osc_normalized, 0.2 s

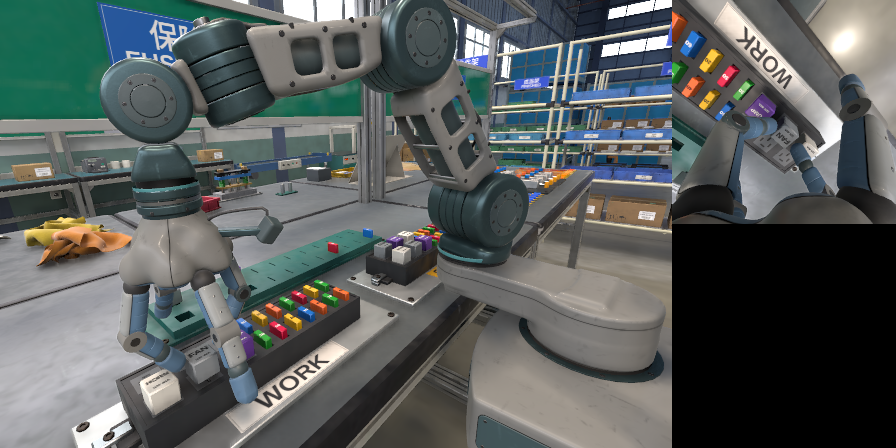R 402 369 92, 0 0 -100, 5 100 0, 33, tips 0 -26 157, 100 0 155, 0 26 157, -109 0 151. Base. Camera 69 504 326, 62 -73 -29, -77 -64 -4

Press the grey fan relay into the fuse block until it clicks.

[0.000, 0.001, 0.046, 0.000, 0.000, 0.000, 0.57, 0.000, -0.006, 0.000, 0.078, 0.000, -0.046, 0.000, 0.000, 0.000, -0.031, 0.000, -0.025, 0.000, 0.000, 0.000]
